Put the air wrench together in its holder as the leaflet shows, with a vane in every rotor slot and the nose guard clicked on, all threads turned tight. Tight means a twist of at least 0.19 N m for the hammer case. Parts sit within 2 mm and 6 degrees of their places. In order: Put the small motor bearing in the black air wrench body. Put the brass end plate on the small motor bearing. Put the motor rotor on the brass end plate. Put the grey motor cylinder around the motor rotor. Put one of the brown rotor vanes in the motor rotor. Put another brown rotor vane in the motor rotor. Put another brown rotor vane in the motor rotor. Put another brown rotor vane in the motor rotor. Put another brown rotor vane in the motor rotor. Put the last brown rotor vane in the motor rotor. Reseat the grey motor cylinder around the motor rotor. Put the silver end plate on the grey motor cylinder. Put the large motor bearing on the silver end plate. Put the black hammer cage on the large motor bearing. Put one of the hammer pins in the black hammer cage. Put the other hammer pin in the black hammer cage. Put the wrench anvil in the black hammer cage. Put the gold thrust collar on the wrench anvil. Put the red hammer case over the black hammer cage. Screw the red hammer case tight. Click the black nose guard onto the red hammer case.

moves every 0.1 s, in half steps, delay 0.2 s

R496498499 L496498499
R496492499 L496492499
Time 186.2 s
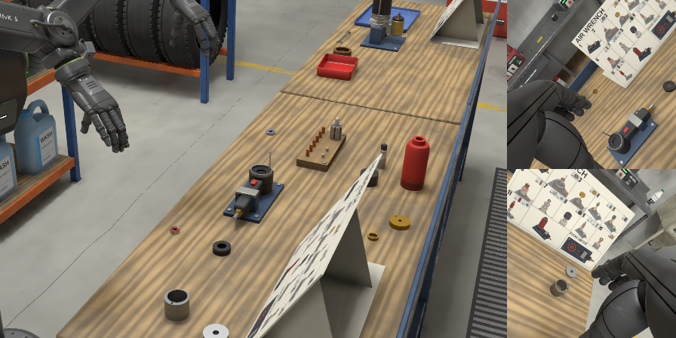C530 R431654548500600500583500444081t513490603i518589604m503590605r489590602l476588586e357587513 L465640633500600500417500556081t513510603i518411604m503410605r489410602l476412586e405620705

R496478499e502482500 L496478499e502482500
R498460500e502464500 L496460499e502462500
R498444500e502448500 L496444499e502448500
R496440499e500444500 L496438499e502444498
R496444499e500446500 L496442499e502446498
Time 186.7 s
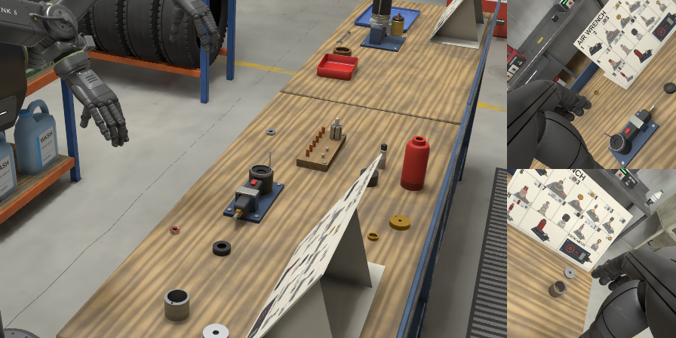C530 R431650548500600500583500444081t513490603i518589604m503590605r489590602l476588586e357585513 L465636633500600500417500556081t513510603i518411604m503410605r489410602l476412586e405618705

R496456499e504452501 L498456500e500452500
hold
hold
hold
hold
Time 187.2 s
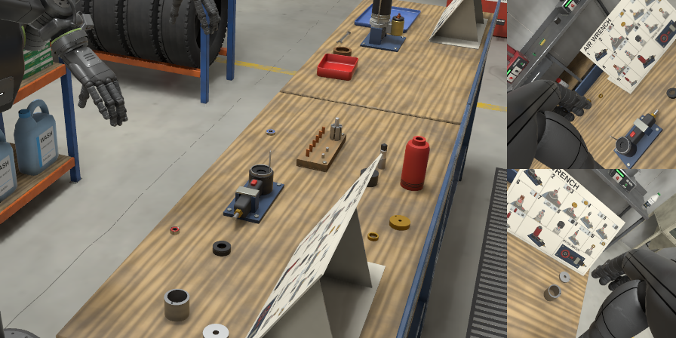C530 R431641548500600500583500444081t513490603i518589604m503590605r489590602l476588586e357574513 L465627633500600500417500556081t513510603i518411604m503410605r489410602l476412586e405607705

B501501500
B503506501
B507514502
B512524504
B518533505
B522541507
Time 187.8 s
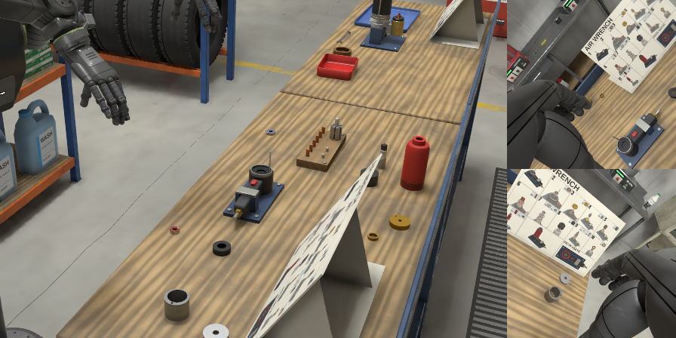C530 R433640549500600500583500444081t513490603i518589604m503590605r489590602l476588586e360574514 L466626634500600500417500556081t513510603i518411604m503410605r489410602l476412586e407607706

B525548508
B527554508
B530558508
B531560509
B531560510
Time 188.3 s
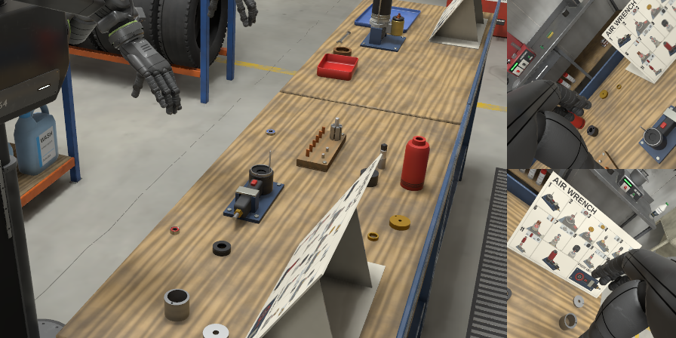C530 R460641566500600500584500446081t513490603i518589604m503590605r489590602l476588586e390574531 L491627652500600500416500554081t513510603i518411604m503410605r489410602l476412586e432607724

B531560510
B530558509
B528554508
B525549508
B522543507
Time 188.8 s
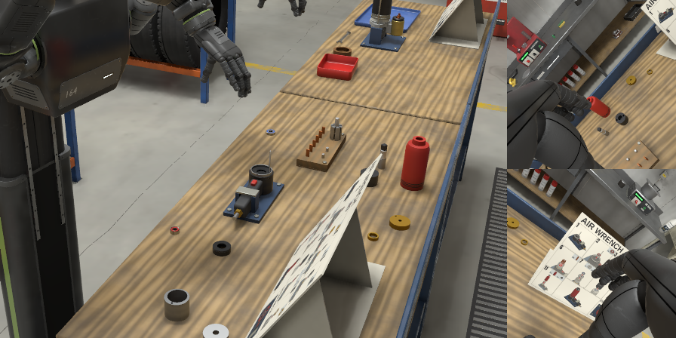C530 R489641586500600500586500449081t513490603i518589604m503590605r489590602l476588586e417574546 L518627673500600500414500551081t513510603i518411604m503410605r489410602l476412586e453607740

B518535506
L492496497 B514526504
B509517503
B504508501
hold
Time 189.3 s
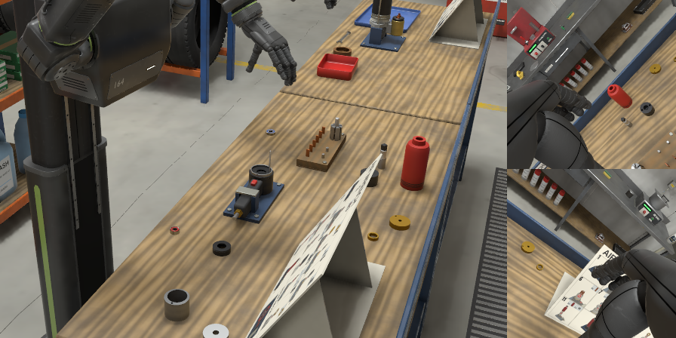C530 R511641602500600500587500451081t513490603i518589604m503590605r489590602l476588586e439574560 L538627689500600500413500549081t513510603i518411604m503410605r489410602l476412586e471607755

hold
hold
hold
hold
hold
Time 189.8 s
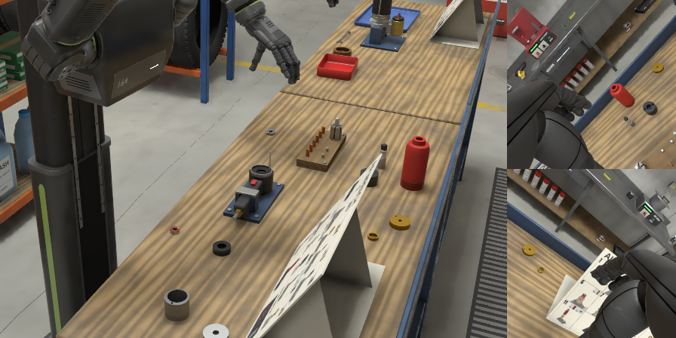C530 R511640602500600500587500451081t513490603i518589604m503590605r489590602l476588586e440574560 L537626689500600500413500549081t513510603i518411604m503410605r489410602l476412586e472607756

Li499500500m500510501r500506501l500501500
Li497500500m500537490r500528499l501515506
Li496500500m501549469r501552479l504541500
Li496500500m502537462r502547457l506552479
Lm501516471r500526460l504536462
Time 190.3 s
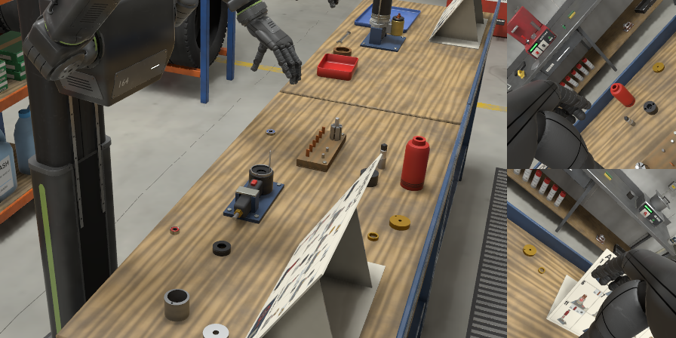C530 R512641602500600500587500451081t513490603i518589604m503590605r489590602l476588586e440574560 L538627690500600500413500549074t513510603i516411604m503437601r490429603l477422590e472607756

Lm501504488r501505475l501514466
Lm500502494l500500484
Lm500500496r500499497l500500495
Lm500500497r500500498l501500497
Ri499500500m500490501r500495501l500499500 Ll501500498
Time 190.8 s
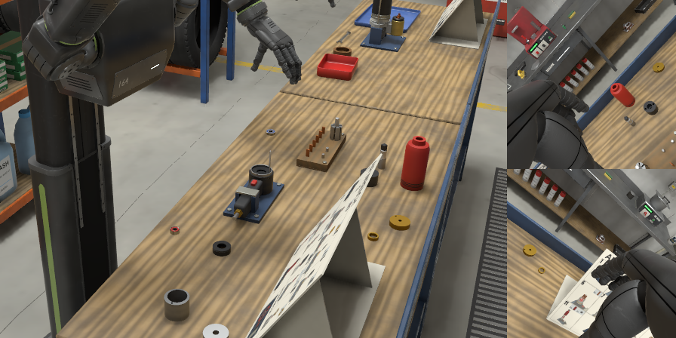C530 R512641602500600500587500451081t513490603i518589604m503590605r489590602l476588586e440574560 L538627690500600500413500549060t513511603i513412604m505464565r491467557l481468553e472607756

Ri497500500m500463490r500472498l501485506
Ri496500500m501451469r501448478l504459500
Ri496500500m502463462r502454460l506448479
Rm501484471r501475459l504464462
Rr501494475l501486466
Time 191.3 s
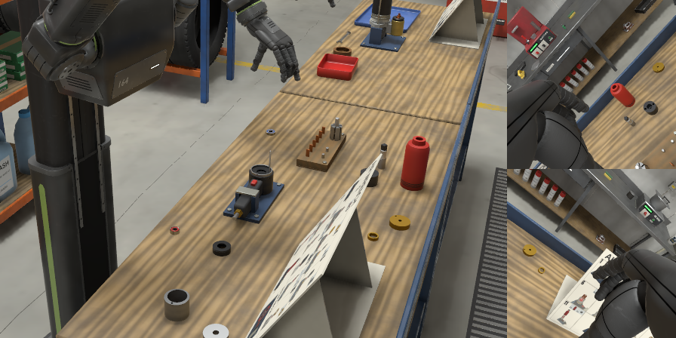C530 R512641602500600500587500451065t513490603i514589604m504545585r491547591l479557590e440574560 L538627690500600500413500549060t513511603i513412604m505464562r492467556l482467550e472607756

Rm500498494r500499493l500500484
Rm500500496r500500498l500500495
Rr500500498l501500497 L496500497
Rl501500498 L500508490502506500500
L505524472504518501500
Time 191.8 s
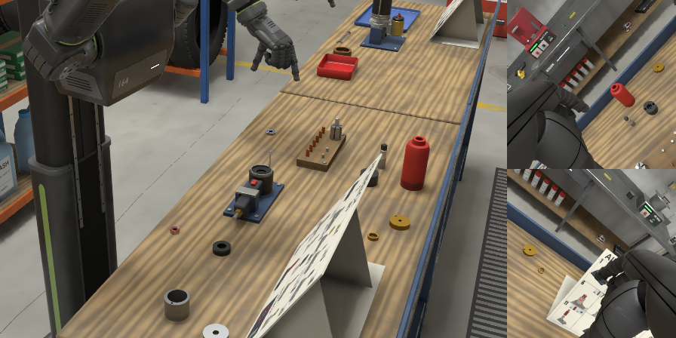C530 R512641602500600500587500451061t513489603i513589604m505536563r491533558l482533552e440574560 L538627690500600500413500549060t513511603i513412604m505464562r492467556l482467550e472607756

L511548449508534501500e557526488
L515576428508548501500e577542481
L514602411506560503500e590566475
L507626402501568504500e593592470
L497642402493570503500
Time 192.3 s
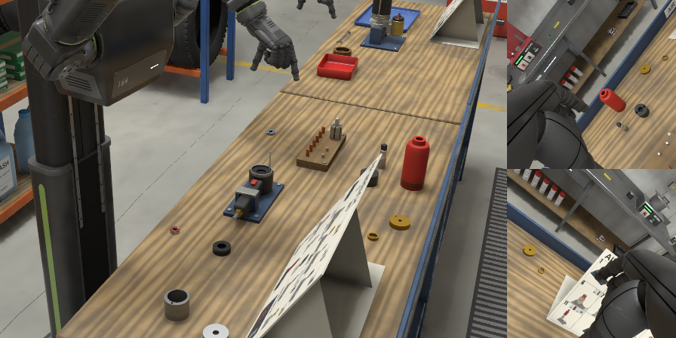C530 R512641602500600500587500451061t513489603i513589604m505537562r491533556l482533550e440574560 L540634683499600504421497562060t513511603i513412604m505464562r492467555l482467550e479610754

Re502502500 L484652410486566501500e560642472
L473656422480560500500e531658475
L464652441476548500500e500664478
L460644462474536499500e468658486
L459628480476524498500e445640492
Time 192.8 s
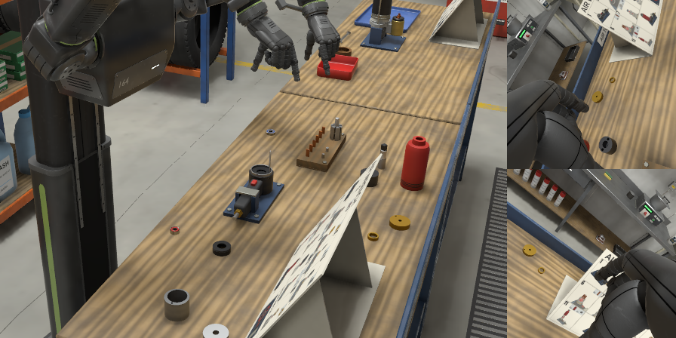C530 R512641602500600500587500451061t513489603i513589604m505537562r491533556l482533550e440574560 L540663664498600500459499591060t513511603i513412604m505464562r492467555l482467550e495634748

L462610497482514497500e433612498
L466586506487508496500e438584497
L474562508e449556499
L482536507496500499500
hold
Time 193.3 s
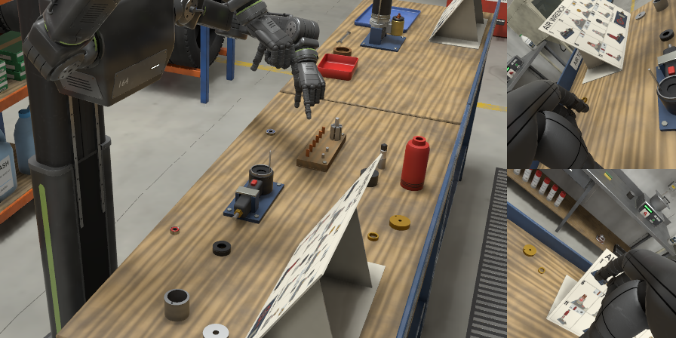C530 R512641602500600500587500451061t513489603i513589604m505537562r491533556l482533550e440574560 L532690659498599484477516596060t513511603i513412604m505464562r492467555l482467550e483664746

L496504501500500500500
hold
hold
hold
hold
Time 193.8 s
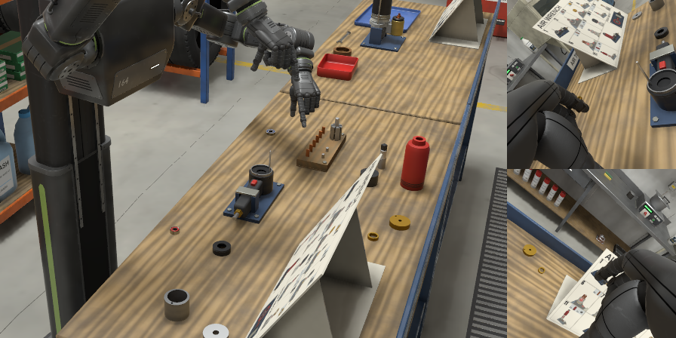C530 R512641602500600500587500451061t513489603i513589604m505537562r491533556l482533550e440574560 L531694660498598483477517596060t513511603i513412604m505464562r492467555l482467550e481666746

hold
L494496497
hold
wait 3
R485516495500484500500t500505501i500491501 Lt500495501i500505501
R473532491500468500500t500510501i500485501 Lt500490501i500511501
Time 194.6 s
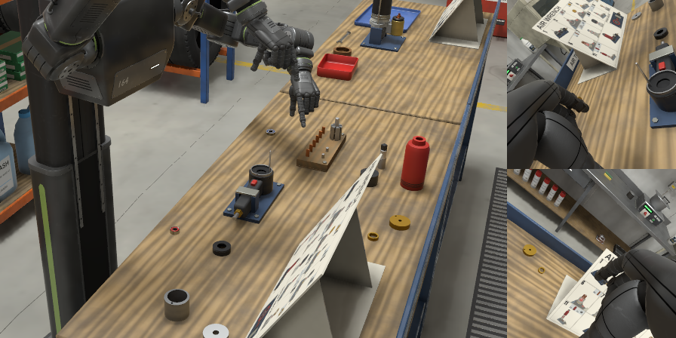C530 R512641602500600500587500451061t513489603i513589604m505537562r491533556l482533550e440574560 L530694660498598483477516596060t513511603i513412604m505464562r492467555l482467550e481666746

R464546487500456500500t500512501i500485501 Lt500488501i500512501
R462550487500454500500t500513500i500487500 Lt500489500i500508499
R459552489500452500500t500512500i500488500 Lt500488501i500506501m500500499r500499499l500500499
R461552489500452500500t500512500i500495500e479532447 Lt500498500i500499500m501500500r500499500l500500499
R461552491502452500500t500510500i500495500 L498498502t500493500i500507500m501500500
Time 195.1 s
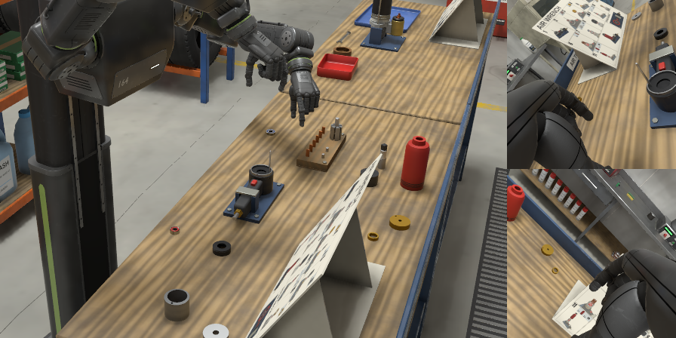C530 R506649600500600500597500477034t513506604i513567605m505537562r491533556l482533550e437579550 L530693659498598483477516596037t513495605i513427606m505464562r492466555l482467550e481666746

R461552489502452500500t500509499i501489498m500500499r500501499l500500499 Lt501478497i502522496m500500498r500500498l500500499
R461550489500452500500t500498500i500498500m501500500l500500499 Lt500502499i500498499m499500500r500501500l500500501
R462550487500452500500t500501500l500500501 Lt500506500i500493500r500500501
R462550487500452500500i499504501m500500501l500500501 Lt499513501i499487501
R462552487500452500500t500502500e479538460
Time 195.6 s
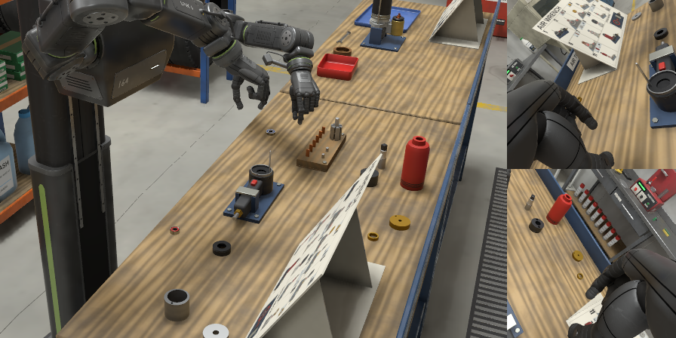C530 R499659598500600500600500509022t513515604i513560605m505537562r492534555l482533549e434585541 L530693660498598483477517596023t513485604i513435605m505464561r492466555l482467550e481666746

R461552489500452500500e480534466 Lt500503500
R461552489500452500500e481530470
R461552489500452500500e483536471
R461552489502452500500e482550464
R463550489502454500500e481566460
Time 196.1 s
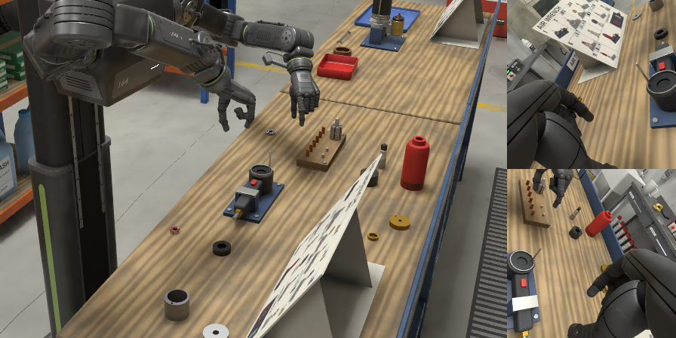C530 R492670596500600499591500542022t513516604i513563605m505537562r492534555l482533550e429593533 L530693660498598483477516596036t513494605i513427606m505464562r492466556l482467550e481666746

R464550487500454500500e479576458
R464550487500452500500e480572464
R461552489500452500500
R461552489500452500500
R461552491500452500500
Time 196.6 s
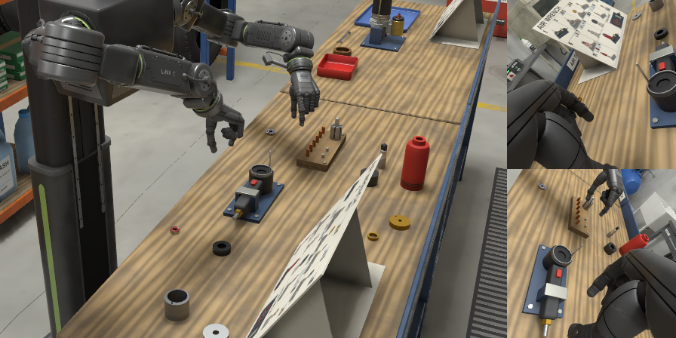C530 R484681593500600500571500570022t513516604i513563605m505537562r492534555l482533550e425605525 L530693660498598483477516596036t513494605i513427606m505464562r492466556l482467550e481666746

R463552489500452500500
R463552489500450500500
R463552489500450500500
R461552489500450500500
R461550489500452500500
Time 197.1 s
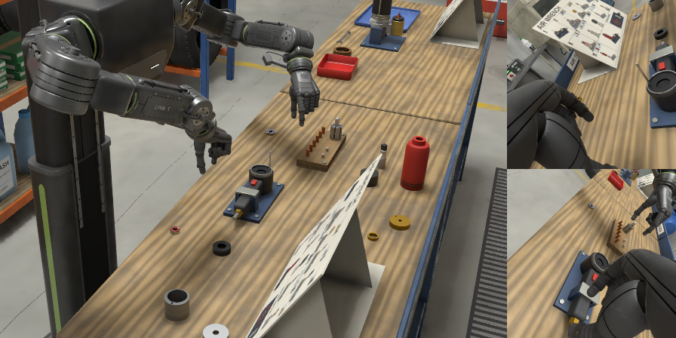C530 R477692591500600500543500590022t513516604i513563605m505537562r492534555l482533550e423616521 L530693660498598483477516596036t513494605i513427606m505464562r492466556l482467550e481666746

R461550489500452500500
R463550489500452500500
R463552489498452500500e510536502
R463552489498452500500e513532504
R463552489500452500500e515528505
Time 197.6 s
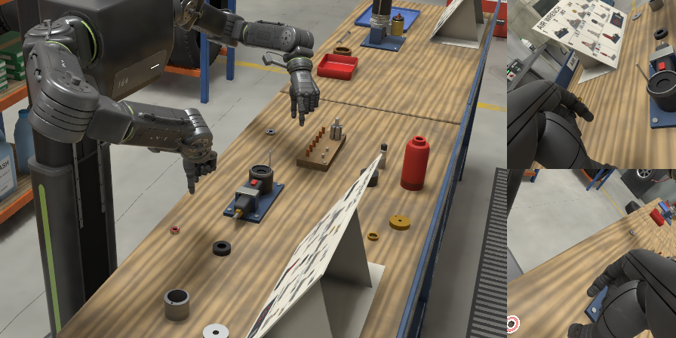C530 R469704589500600500505500600022t513516604i513563605m505537562r492534555l482533550e422628520 L530693660499598483477516596036t513494605i513427606m505464562r492466556l482467550e481666746

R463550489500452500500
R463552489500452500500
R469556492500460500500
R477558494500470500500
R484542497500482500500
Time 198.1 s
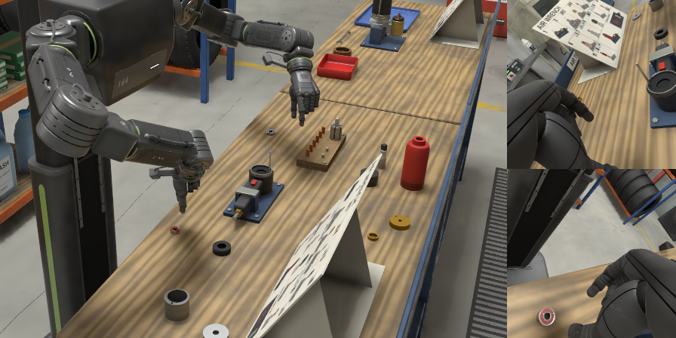C530 R462715587500600500472500596022t513516604i513563605m505537562r492534555l482533550e425635521 L530693660499598483477516596036t513494605i513427606m505464562r492466556l482467550e481666746

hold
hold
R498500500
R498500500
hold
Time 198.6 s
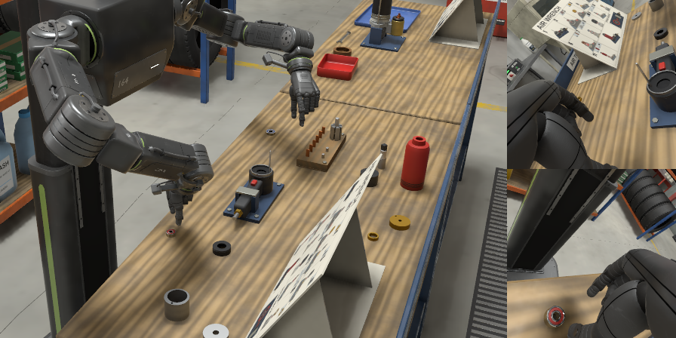C530 R460721586500600500464500593022t513516604i513563605m505537562r492534555l482533550e426638522 L530693660499598483477516596036t513494605i513427606m505464562r492466556l482467550e481666746

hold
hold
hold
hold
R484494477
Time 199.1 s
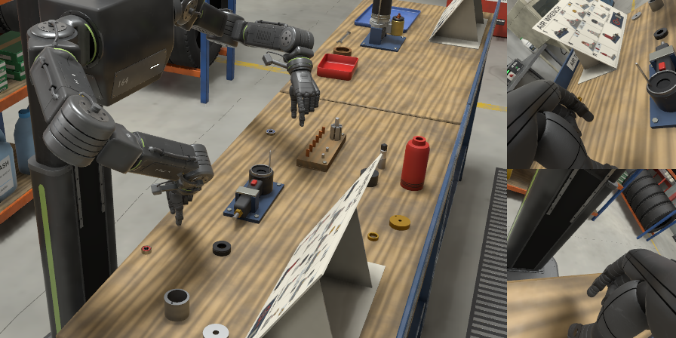C530 R460721586500600500464500593022t513516604i513563605m505537562r492534555l482533550e426638522 L530693660498598483477516596036t513494605i513427606m505464562r492466556l482467550e481666746

R466490453e447486480
R446484425
R436484415e393492475
R443496423498500500500e406502483
R457514444
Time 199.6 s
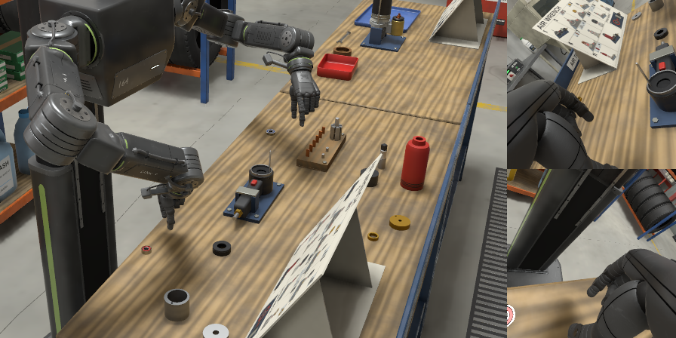C530 R455719578500600500464500593022t513516604i513563605m505537562r492534555l482533550e419637519 L530693660498598483477517596036t513494605i513427606m505464562r492466556l482467550e481666746

R475518467
hold
hold
hold
hold
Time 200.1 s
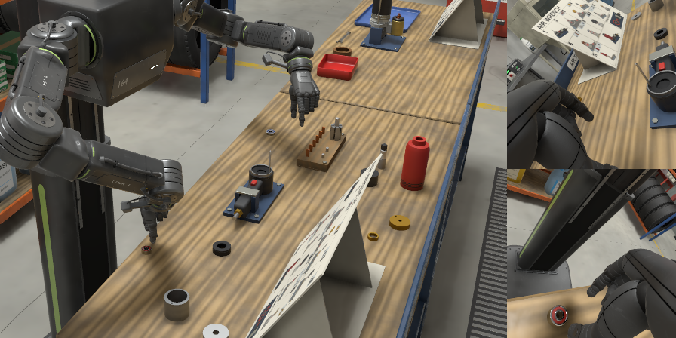C530 R448721569500600500464500593022t513516604i513563605m505537562r492534555l482533550e406637517 L530693660498598483477516596036t513494605i513427606m505464562r492466556l482467550e481666746

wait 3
R498498500
hold
hold
R493488495
R490480490
R490490490
R491508492
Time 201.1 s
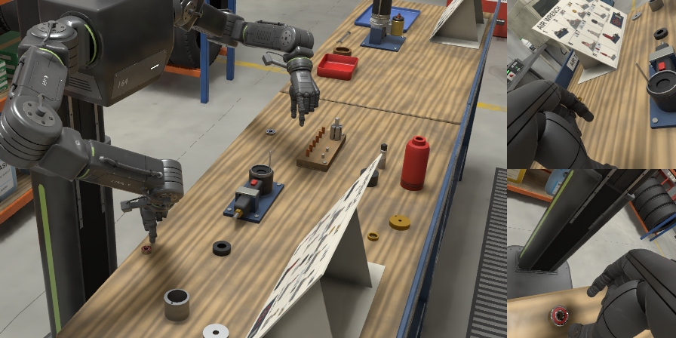C530 R447720568500600499464501593022t513516604i513563605m505537562r492534555l482533550e404637517 L530693660498598483477516596036t513494605i513427606m505464562r492466556l482467550e481666746

R495514495
R496510497
hold
hold
hold
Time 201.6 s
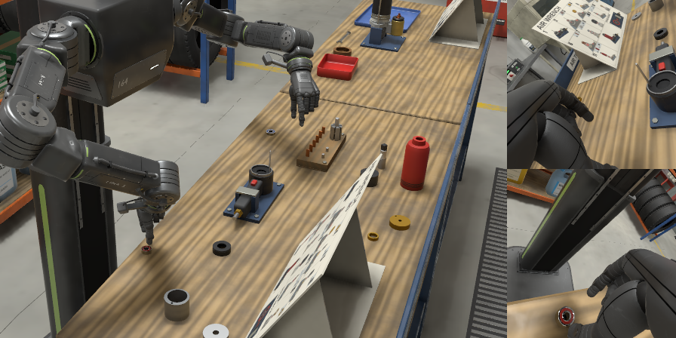C530 R446721567500600500464501593022t513516604i513563605m505537562r492534555l482533550e403637517 L530693660498598483477516596036t513494605i513427606m505464562r492466556l482467550e481666746

R498520502502500500500
R498540500
R498550500
R498544500
R498528502
hold
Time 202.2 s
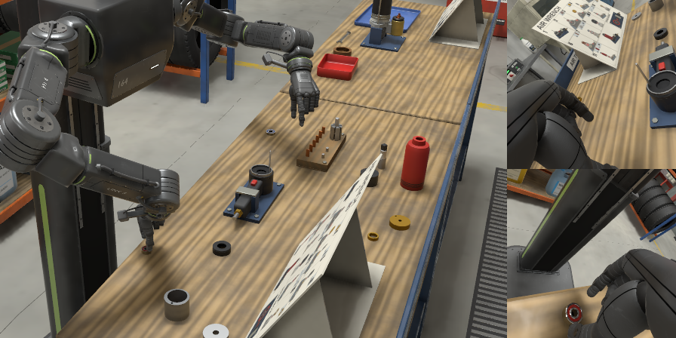C530 R446727567500600501464499593022t513516604i513563605m505537562r492534555l482533550e406641517 L530693660498598483477516596036t513494605i513427606m505464562r492466556l482467550e481666746

hold
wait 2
Rt500503500i500497500
Rt500505500i500495500
R500502498
Rt500505500i500494500
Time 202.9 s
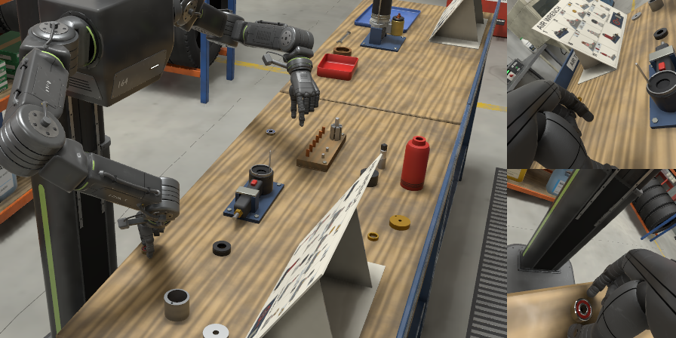C530 R446729567500600500464500593021t513516604i513562605m505537562r492534555l482533550e406641518 L530693660498598483477516596036t513494605i513427606m505464562r492466556l482467550e481666746

Rt500504500i500494500
Rt499504500i500493500
Rt500504500i501492499
Rt500504500i501491499
Rt500504500i501491499
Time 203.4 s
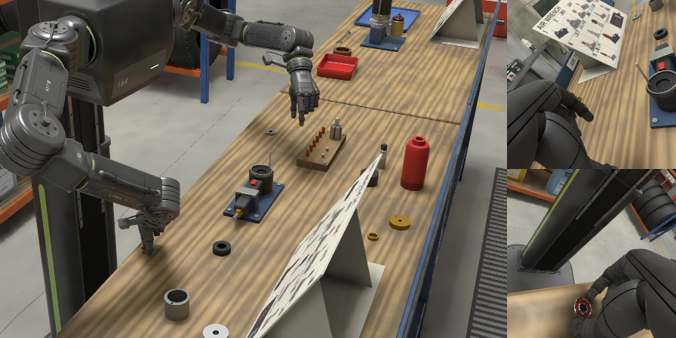C530 R446729567500600501464499593013t513522605i512559606m505537562r492534555l482533550e406641518 L530693660499598483477516596036t513494605i513427606m505464562r492466556l482467550e481666746

Rt500500499i500497499
Rt500505499i501493498m500500499l500500499
Rt501507498i502490497m500500497r500500497l501500498
Ri501491498
Ri501491498m500500497l501500498
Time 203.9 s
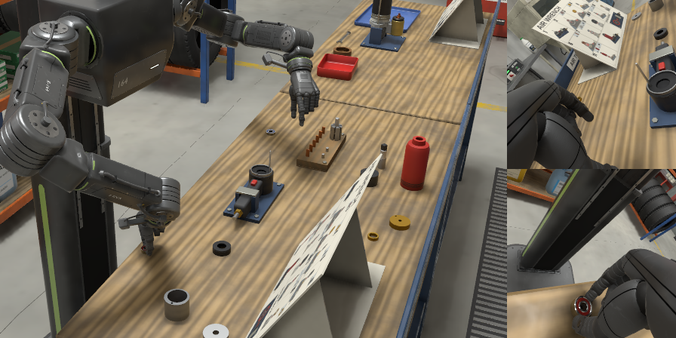C530 R447729567500600501464499593009t513525604i513556606m505537562r492534555l482533550e406641518 L530693660499598483477516596036t513494605i513427606m505464562r492466556l482467550e481666746

Rm500500497r500500498l500500498
Rr500500498l500500498
hold
Rt500507498m500500497r500500498l500500498
hold
R505492505
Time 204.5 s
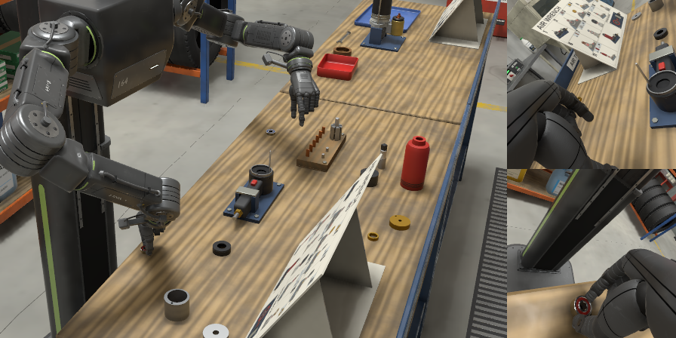C530 R446729567500600501464499593008t513526604i513555605m505537557r492534551l482533546e406641518 L530693660498598483477516596036t513494605i513427606m505464562r492466556l482467550e481666746

R515478517e520490502
R536464539t500506498i501493498r500501499l500501499e540486503
R558458563t501504499i501495499l500501500e569490510
R575458582500502500500m500500501r500501500e592494519
R583460590m500500502r500500501e603498527
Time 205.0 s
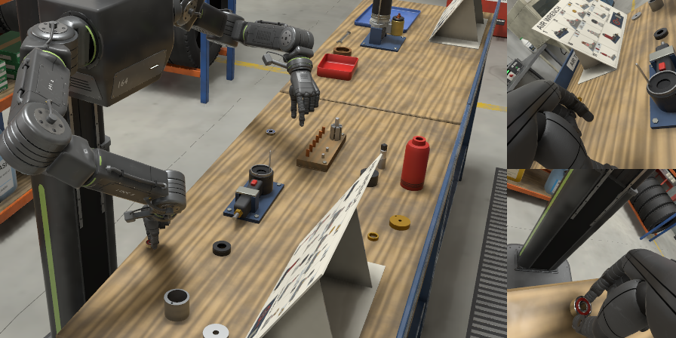C530 R452725572500600500464500593009t513525604i513554605m505537555r492535549l482534544e412640518 L530693659499599483477516596036t513494605i513427606m505464562r492466556l482467550e481666746

R587462593l501500501e606496533
R585462592e606496541
R585462592t500505499r500500501e601498547
R585462592t500506498i501494498e600496554
R587462593t500507498i501493498m500500499r500500499l500500499e597494560
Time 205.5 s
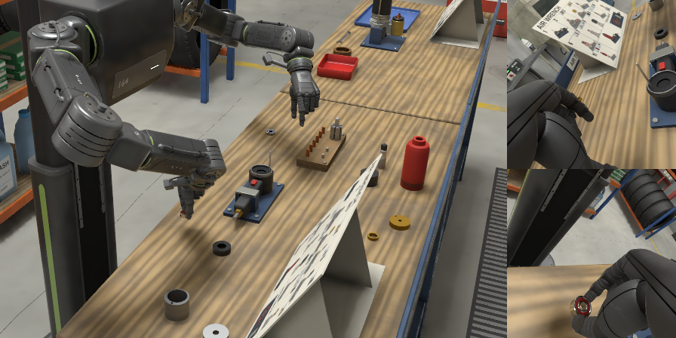C530 R468718589499600500465500594009t513525604i513555606m505537556r492535550l482534546e429639523 L530693660498599483477516596036t513494605i513427606m505464562r492466556l482467550e481666746

R587462593t500508498i500492498e592494565
R587462593m500500498r500501498l500501499e587496570
R587462593i501492498l500501499e584498578
R587462593e579500583
R587462593502500498500e574498588
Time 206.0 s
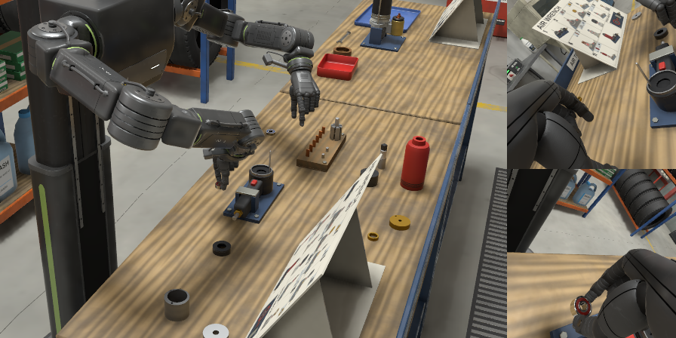C530 R488709610499600500465500594008t513525604i513555605m505537555r492535549l482535544e453638539 L530693660498599483477516596036t513494605i513427606m505464562r492466556l482467550e481666746

R583470590e569500594
R582486588
R567512571
R541544544
R517554517
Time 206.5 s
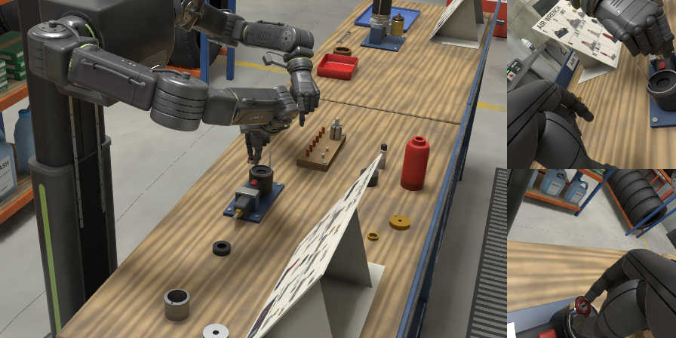C530 R506705629499600501464499593008t513525604i513554605m505537554r492536548l482535544e467639558 L530693660498598483477516596036t513494605i513427606m505464562r492466556l482467550e481666746

R504540503
hold
Rt501506499i501494499
Rt501504499i500496499m500500501r500500501
Rl500499501
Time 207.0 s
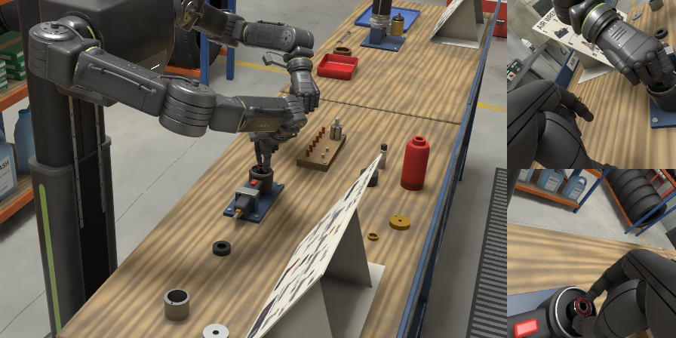C530 R508712631499600501465499594008t513525604i513554605m505537554r492536548l482535544e468644563 L530693660499599483477516596036t513494605i513427606m505464562r492466556l482467550e481666746

Rm500500502r500499502
Ri501495499l500499501
R496498497
hold
R496498497
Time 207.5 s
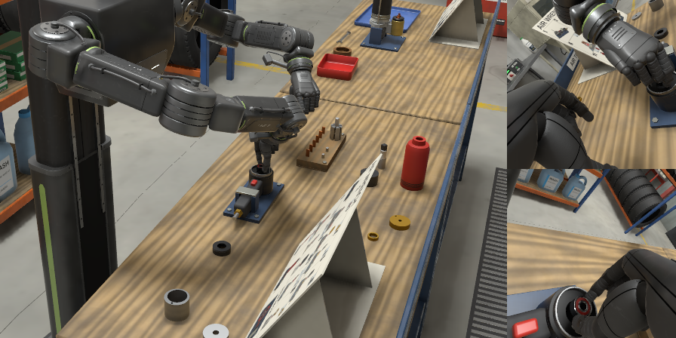C530 R508712631500600501465499594009t513525604i513555606m505537556r492535550l482534545e468644563 L530693660498598483477516596036t513494605i513427606m505464562r492466556l482467550e481666746

hold
hold
R498500498498500502500
R500502498
R500502498496500501500
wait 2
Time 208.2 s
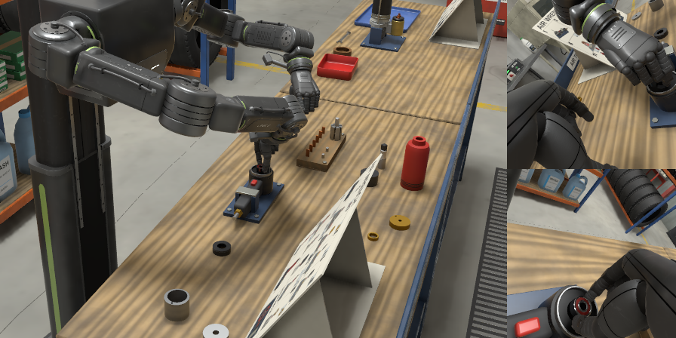C530 R509712631499600500465500594009t513525604i513555606m505537556r492535550l482534545e468645563 L530693660498598483477516596036t513494605i513427606m505464562r492466556l482467550e481666746

R498498500500500500500
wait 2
R496500499504500499500
R498502500508500499500
R498504500508500499500
R498504500
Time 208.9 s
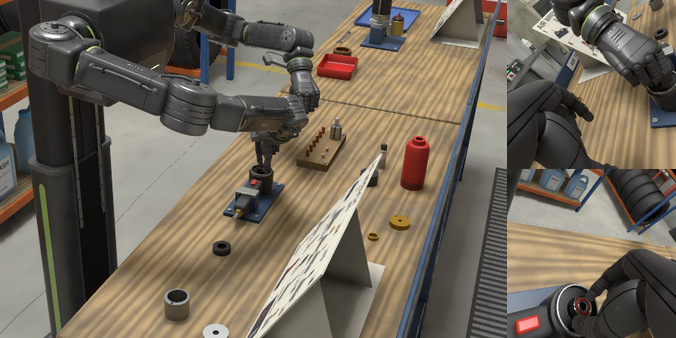C530 R509713631499600500465500594009t513525604i513555606m505537556r492535550l482534545e468645563 L530693660498598483477516596036t513494605i513427606m505464562r492466556l482467550e481666746

R496504499
R496504499
hold
hold
Rt500503500i500496499l500500501 L521508473504494499500t500503500i500497500
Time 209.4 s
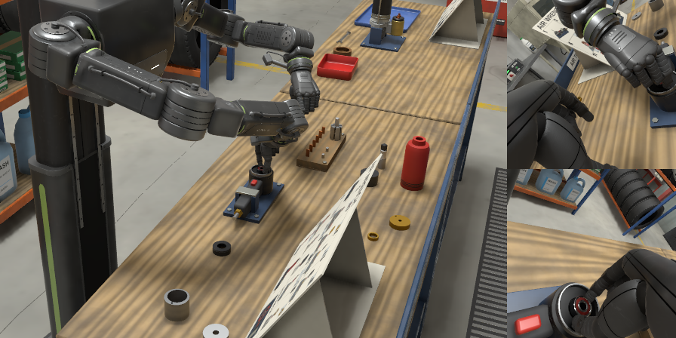C530 R509714631499600503465497593009t513525604i513555606m505537556r492535550l482534545e468647563 L530693660498598483477516596036t513494605i513427606m505464562r492466556l482467550e481666746

Rt500501500i500499500l500500501 L546518447509488496500
R498502500t500499500i500501500l500500499 L573528422513480494500t500502500e580532425
R498496498i500501500l500500499 L588532408514478492500e578556396
R498470500t500498500i500502500 L593532399514476490500e573566375
R498438498500502500500t500497500i500502500e500458486 L594532395514476488500
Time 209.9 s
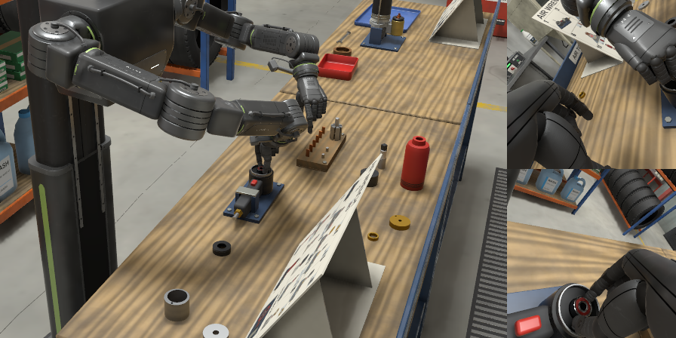C530 R509714631499600503465497593010t513525604i513556606m505537556r492535551l482533545e468646563 L538697652501599488470512595040t513497605i513425606m505464562r492466556l482467550e492670736

R499412486502512500500i500503500m500500501r500500501l500500501e494444466 L592532395515476486500
R499406469504526499500t500498500i500501499m500499503r500500502l500500502e481438446 L590532394515476486500
R502420456506536499500t500498500m500500504l500500503 L592532395515476486500
R503440448506544499500m500500504r500500502 L592534395515476486500
R504458444506546499500m500500502r500499503l501499503 L592534395515476486500
